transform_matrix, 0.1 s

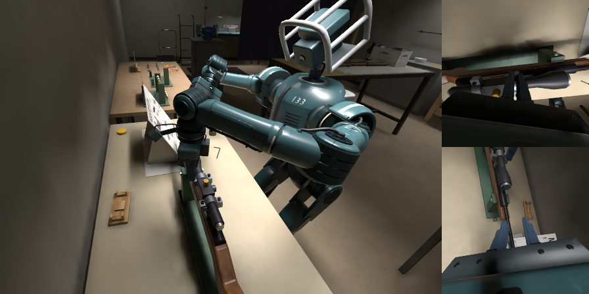R 448 -64 297, 51 51 -69, 81 -2 59, 30. L 523 182 235, 0 0 -100, -36 -93 0, 6. Base. Camera 622 625 629, -31 -77 -55, -94 33 7
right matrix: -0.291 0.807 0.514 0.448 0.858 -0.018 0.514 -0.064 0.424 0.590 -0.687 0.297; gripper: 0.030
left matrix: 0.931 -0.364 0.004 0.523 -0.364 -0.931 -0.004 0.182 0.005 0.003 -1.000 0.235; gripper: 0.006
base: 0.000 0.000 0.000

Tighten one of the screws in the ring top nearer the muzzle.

left matrix: 0.811 -0.586 0.002 0.522 -0.586 -0.811 -0.005 0.180 0.005 0.003 -1.000 0.235; gripper: 0.000
